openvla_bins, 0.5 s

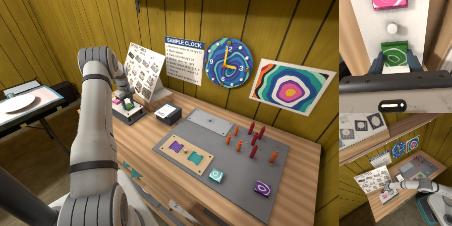R -253 -44 998, 5 78 62, 63 -51 59, 48. Camera 660, -4 -78 -63

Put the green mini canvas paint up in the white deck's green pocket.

128 127 127 128 128 128 136
